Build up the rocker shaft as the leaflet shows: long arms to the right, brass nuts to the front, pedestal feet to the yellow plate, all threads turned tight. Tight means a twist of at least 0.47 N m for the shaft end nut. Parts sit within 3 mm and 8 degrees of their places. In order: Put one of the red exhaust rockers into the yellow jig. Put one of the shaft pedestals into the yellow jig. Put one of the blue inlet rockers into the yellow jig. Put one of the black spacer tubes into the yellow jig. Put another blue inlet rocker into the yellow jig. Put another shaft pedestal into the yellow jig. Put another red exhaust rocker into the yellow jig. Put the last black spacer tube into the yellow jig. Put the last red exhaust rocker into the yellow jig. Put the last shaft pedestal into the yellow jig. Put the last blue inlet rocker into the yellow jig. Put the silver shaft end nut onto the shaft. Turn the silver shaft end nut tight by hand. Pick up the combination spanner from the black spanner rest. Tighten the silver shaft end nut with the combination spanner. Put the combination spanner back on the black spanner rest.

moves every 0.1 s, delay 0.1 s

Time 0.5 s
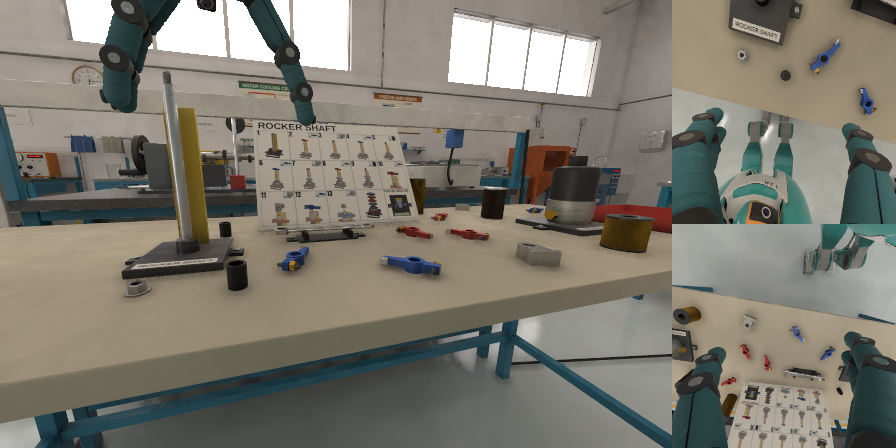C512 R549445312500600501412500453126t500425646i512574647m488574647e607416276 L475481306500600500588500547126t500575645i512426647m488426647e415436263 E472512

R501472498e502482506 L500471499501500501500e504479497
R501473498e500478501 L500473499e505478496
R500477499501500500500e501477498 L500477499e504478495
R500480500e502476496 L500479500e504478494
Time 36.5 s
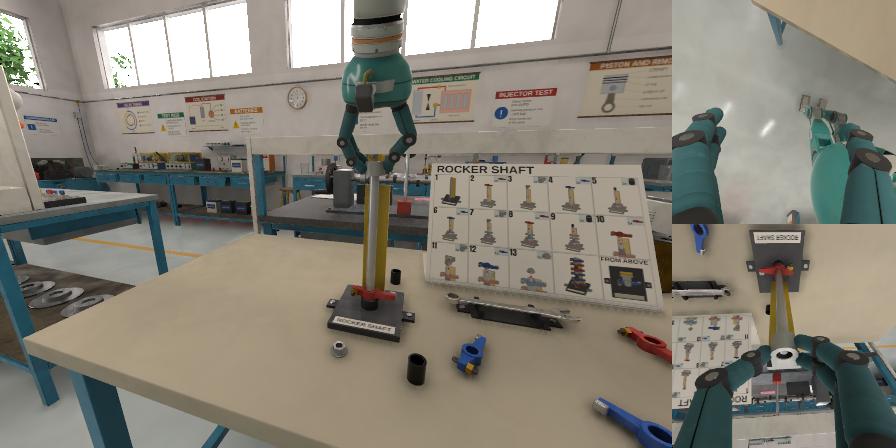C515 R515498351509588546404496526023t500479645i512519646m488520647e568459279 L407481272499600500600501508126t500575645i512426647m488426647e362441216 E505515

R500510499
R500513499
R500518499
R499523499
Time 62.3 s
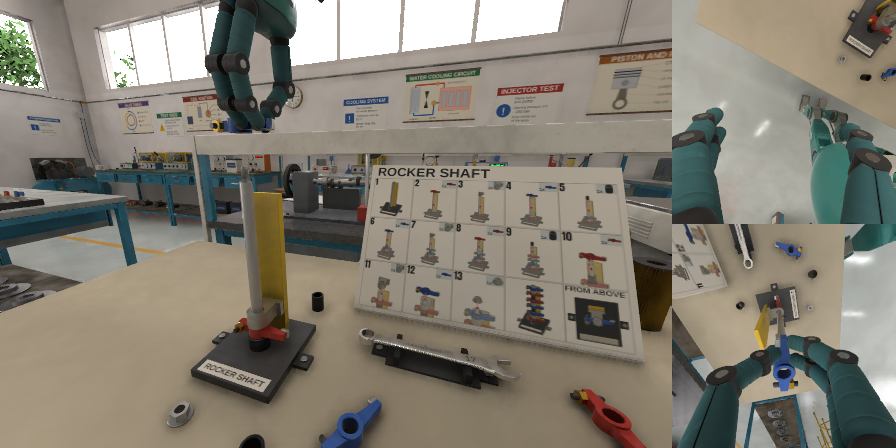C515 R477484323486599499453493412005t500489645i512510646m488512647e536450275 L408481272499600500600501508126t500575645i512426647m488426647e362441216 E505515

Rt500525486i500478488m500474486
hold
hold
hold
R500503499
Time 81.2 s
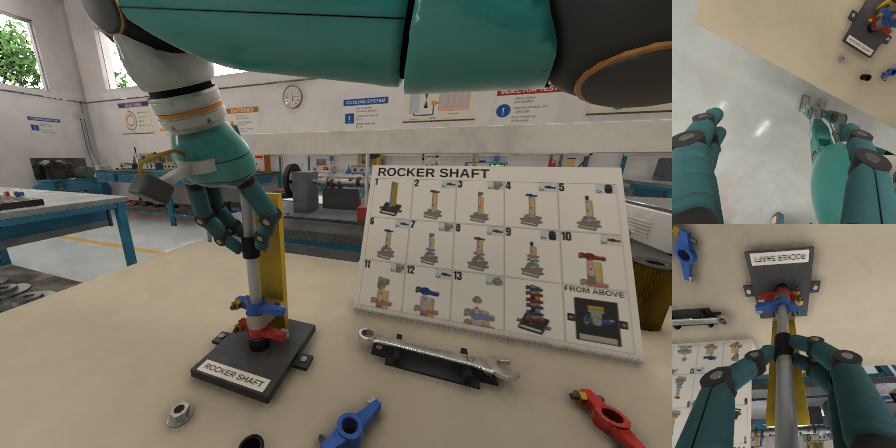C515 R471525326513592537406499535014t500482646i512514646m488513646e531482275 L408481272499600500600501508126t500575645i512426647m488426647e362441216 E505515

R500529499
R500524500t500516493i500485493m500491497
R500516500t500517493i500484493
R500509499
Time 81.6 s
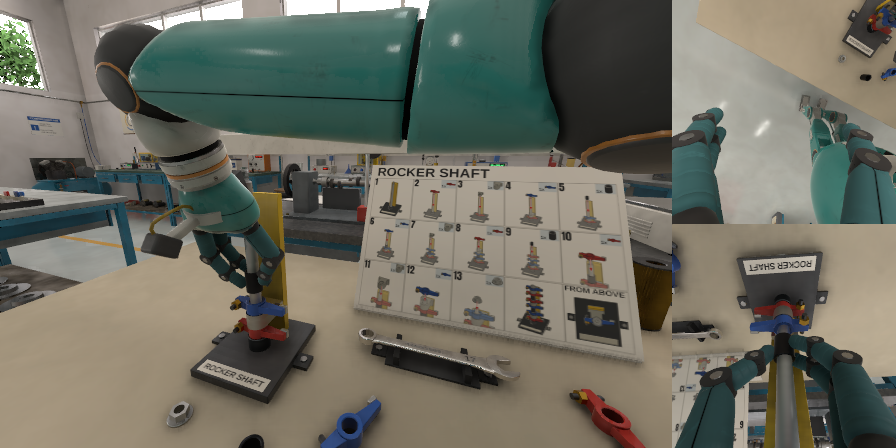C515 R471536326513592537406499535014t500482645i512513646m488513646e531487274 L408481272499600500600501508126t500575645i512426647m488426647e362441216 E505515

R500506499
R500503500
hold
hold
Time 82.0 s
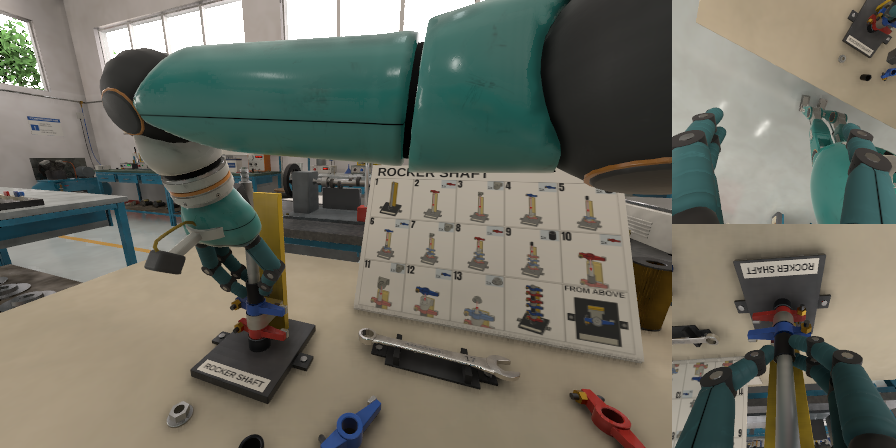C515 R471539326513592537406499535014t500483645i512513646m488513647e531488274 L407481272499600500600501508126t500575645i512426647m488426647e362441216 E505515

Rt500513495i500488495m500493497
Rt500504498i500496498m500497499
Rt500499500i500501500m500501500
Rt500498500i500502500m500502500
Rt500497500i500503500m500503500
Rt500496500i500504500m500504500
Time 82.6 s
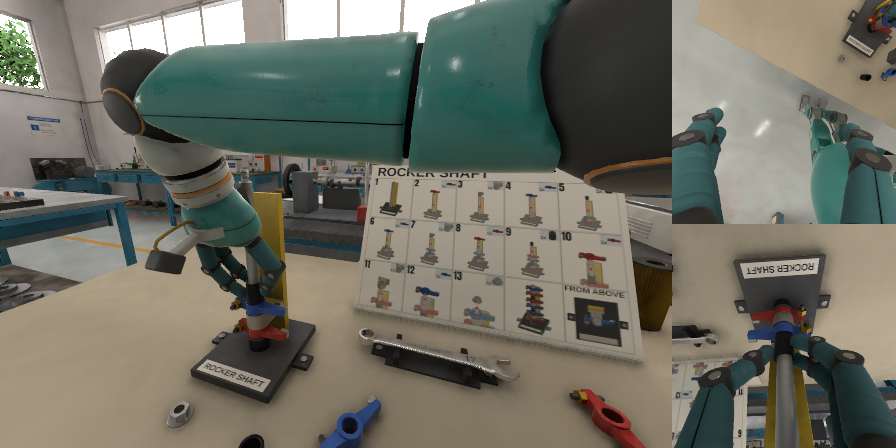C515 R471538326513592537406499535018t500480646i512516647m488515647e531488274 L407481272499600500600501508126t500575645i512426647m488426647e362441216 E505515

Rt500493500i500508500m500509500
Rt500496500
Rm500505500
Rm500502500
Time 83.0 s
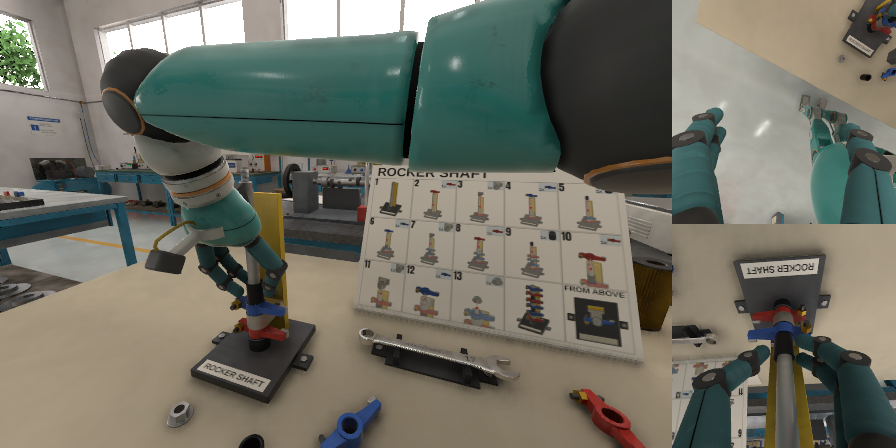C515 R471538326513592537406499535031t500475646i512523647m488523647e531488274 L408481272499600500600501508126t500575645i512426647m488426647e362441216 E505515

hold
hold
R499495497
R498489494
R497485491500501501500
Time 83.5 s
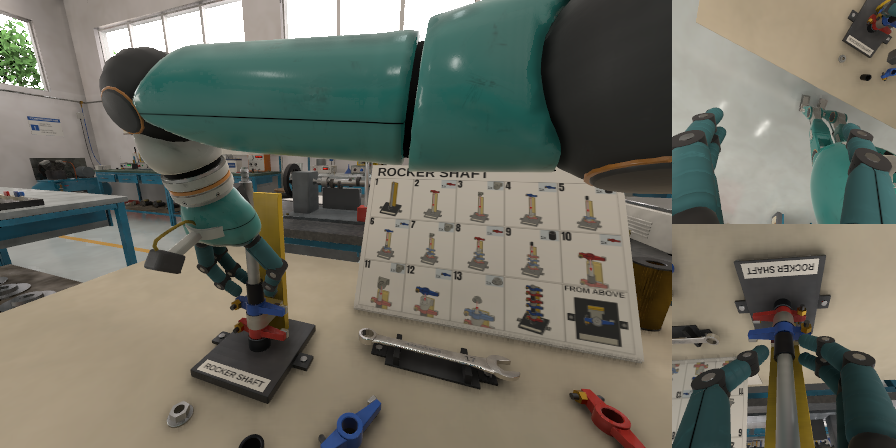C515 R470537325513592537406499535032t500475646i512524647m488524647e531487274 L408481272499600500600501508126t500575645i512426647m488426647e362441216 E505515

R496485487500504502500
R495486483499508503500
R496488480499511505500
R502493480499513506500
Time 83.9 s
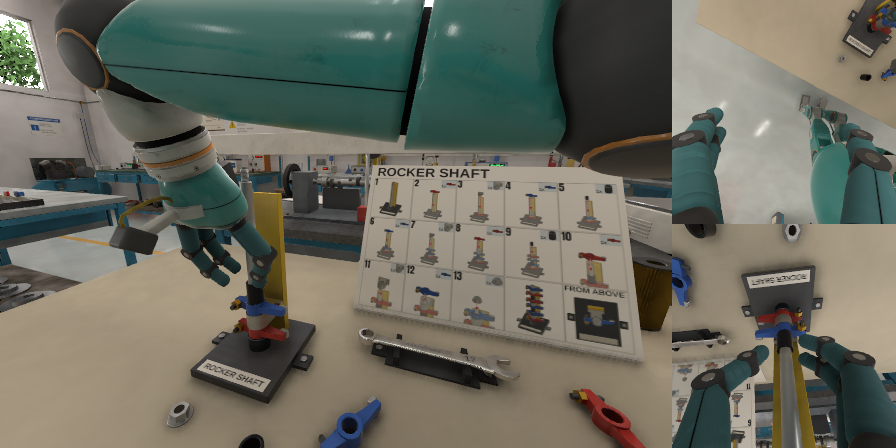C515 R469531319512593536410496542032t500475646i512524647m488524647e531487274 L407481272499600500600501508126t500575645i512426647m488426647e362441216 E505515

R511499480499515506500e515504504
R522504477498523509500e528499508
R532509473497532512500e540496509
R537512473496538513500e545494508
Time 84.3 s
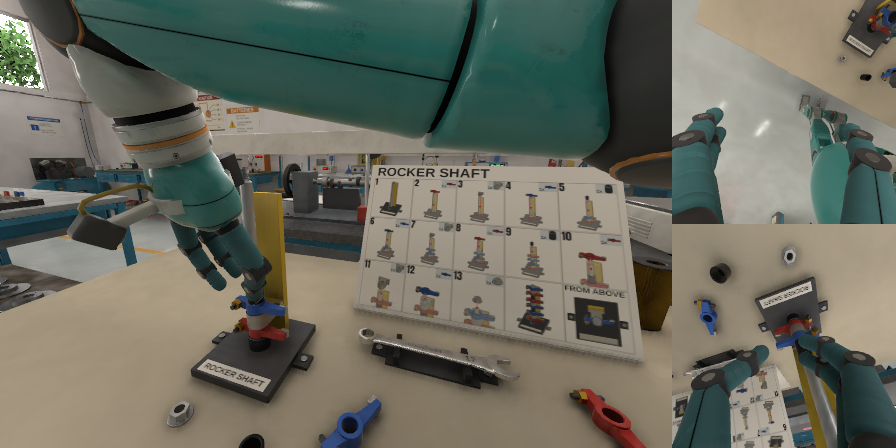C515 R475531309511594531427486567032t500475646i512524647m488524647e543487277 L407481272500600500600500508126t500575645i512426647m488426647e362441216 E505515

R538513474495541513500e545491506
R538514476494543512500e544493503
R537514478494543511500e542499499
R537514478494544509500e540510494
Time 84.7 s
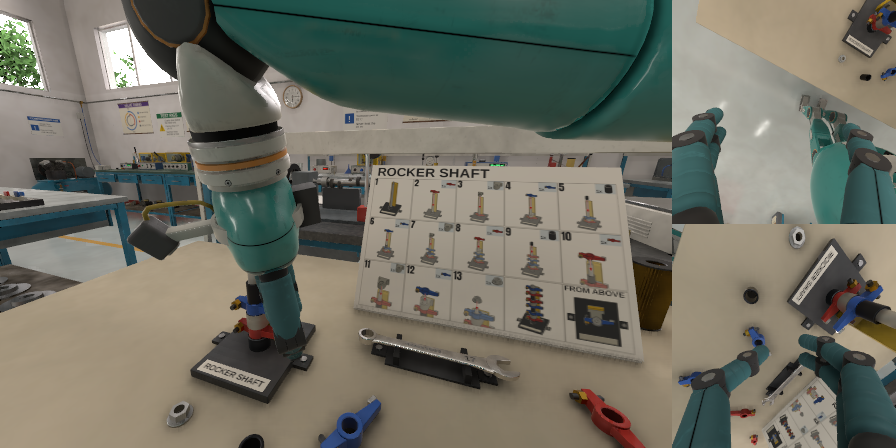C515 R490536299509597521475482595032t500475646i512524647m488524647e558485278 L407481272500600500600500508126t500575645i512426647m488426647e362441216 E505515

R537514478494544508500e540511492
R538514478494544507500e541508490
R540515477493544505500e542512486
R541515475493543503500
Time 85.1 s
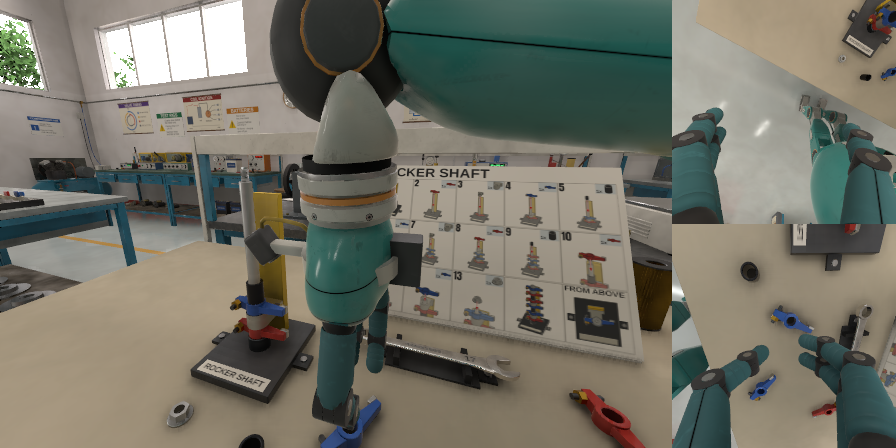C515 R508542287505600506548492587032t500475646i512524647m488524647e581490273 L407481272500600500600500508126t500575645i512426647m488426647e362441216 E505515

R542516474494541502500
R539515477495534501500
R532512481496525500500
R522508486497515499500
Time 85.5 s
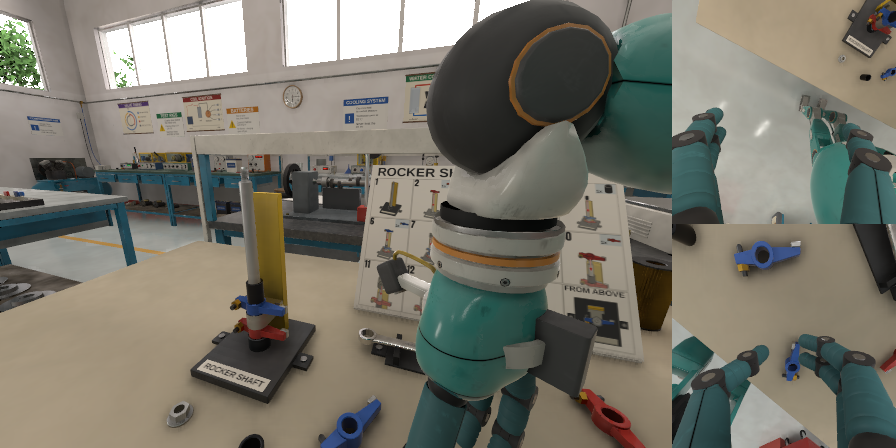C515 R523548277503600496585499553032t500475646i512524647m488524647e594496265 L408481272500600500600500508126t500575645i512426647m488426647e362441216 E505515

R513505492498508499500
R506502497
hold
R500500500500500500500
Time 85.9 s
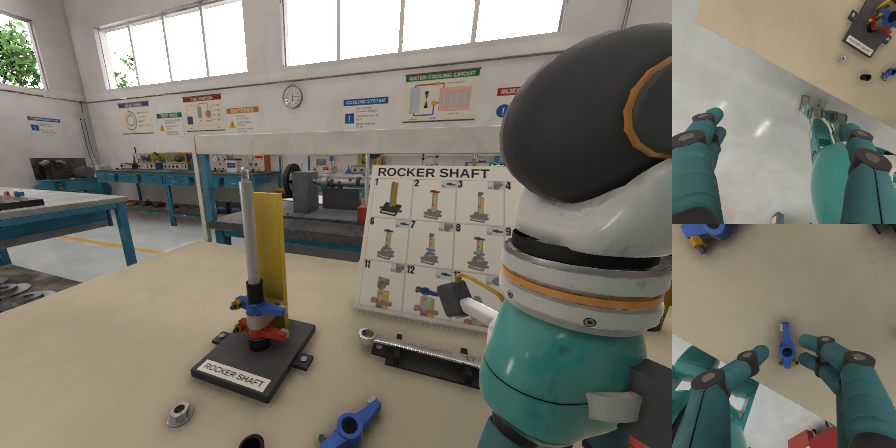C515 R530551273503600493592500539032t500475646i512524647m488524647e601498260 L407481272499600500600501508126t500575645i512426647m488426647e362441216 E505515

hold
R500501500t500504500i500496500m500496500
R501505501t500505499i500497499m500496499
R501511501500501500500t500503500i500497500m500497500
R502516500t500505498i500496499m500496499
R502519500500501500500t500510497i500492498m500492498
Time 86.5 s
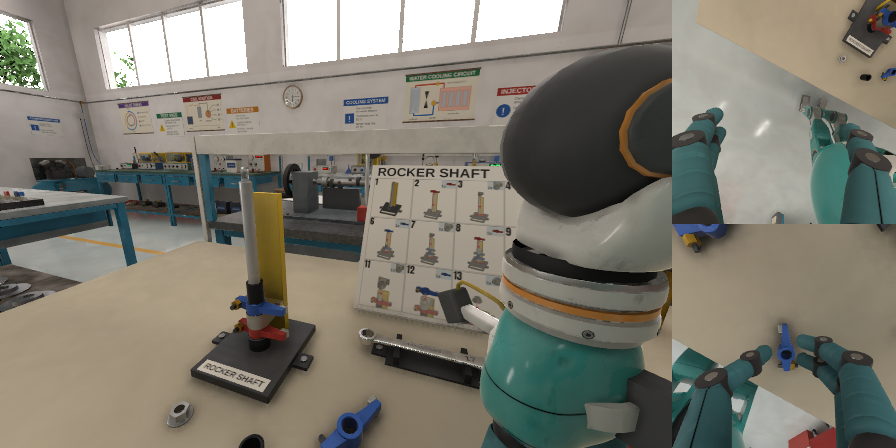C515 R531554273503600493592500538025t500479645i512521646m488521646e601500259 L408481272499600500600501508126t500575645i512426647m488426647e362441216 E505515

R501518500t500502500i500499500m500498500
R500515500t500497502i500502501m500502501
R500510500t500494502
R500506500i500502501
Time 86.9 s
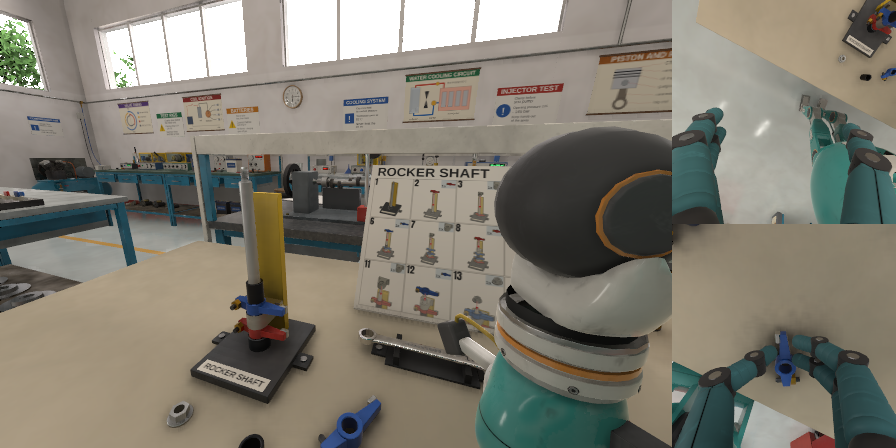C515 R531561273503600493593500538020t500481645i512519646m488518646e601503257 L408481272499600500600501508126t500575645i512426647m488426647e362441216 E505515

R500503500
hold
hold
Rt500505500i500495500m500495500
hold
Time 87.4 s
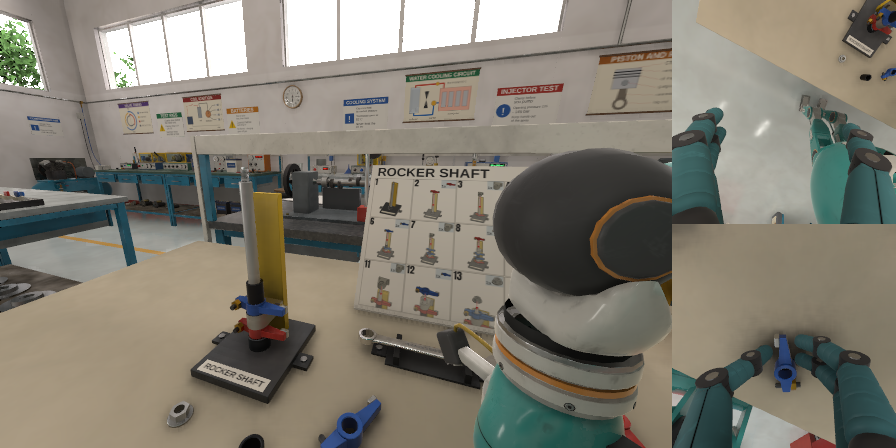C515 R531562273503600493593500538023t500479645i512519646m488519647e601504257 L407481272499600500600501508126t500575645i512426647m488426647e362441216 E505515

Rt500505500m500494500
Rt500505500i500495500m500494500
Rt500505500i500496500m500494500
Rt500505500i500496500m500499499
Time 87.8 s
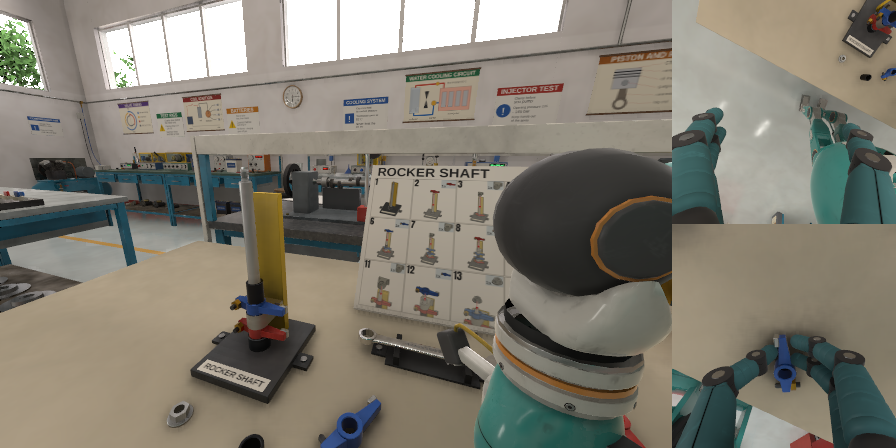C515 R531562273503600493593500538011t500486646i512514646m488514647e601504257 L408481272499600500600501508126t500575645i512426647m488426647e362441216 E505515

Rt500499500i500496500m500500499
R500500500i500496500
Rt500506498i500497499m500494498
Rt500519492i500490496m500486495
